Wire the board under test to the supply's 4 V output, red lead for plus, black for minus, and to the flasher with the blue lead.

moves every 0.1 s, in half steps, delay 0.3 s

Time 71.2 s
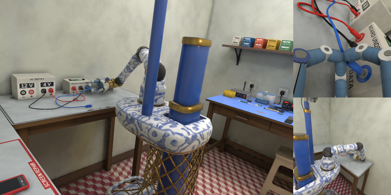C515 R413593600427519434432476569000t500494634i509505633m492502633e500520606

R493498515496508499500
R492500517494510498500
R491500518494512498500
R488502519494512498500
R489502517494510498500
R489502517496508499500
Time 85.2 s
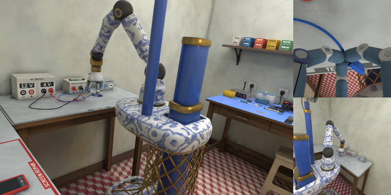C515 R432588557500600496600500503000t500495633i509506633m492504633e471468517

R508500526519554489500
R508500526517552488500
R506500525515552487500
R506500525514552485500t500507495i491494494m509496494
R505500526512554484500i490494493m509496493
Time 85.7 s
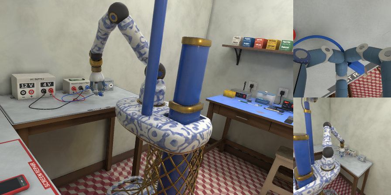C515 R435588564506599509592498460000t500495633i509506633m492503633e466473507

R506500528511554483500i491495494m509496494
R505500526509552482500i490494493m509496493
R505500526506552482500
R505500526505552481500
R506500528502552481500
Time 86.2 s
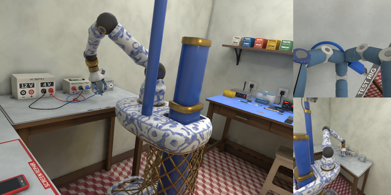C515 R437587572527595513558495419000t500495633i509506633m492503633e454487502

R506500528502554481500
R506500528499554482500
R505500526497552480500
R504502528495552481500
R505502529493554482500
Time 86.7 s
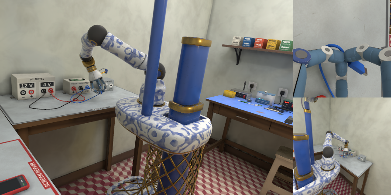C515 R439587577544590501518493402000t500495633i509506633m492503633e443501511

R507500530492554484500
R508500529491552485500
R508500529488552486500
R508502529487552487500
R510502530487552487500e521520600
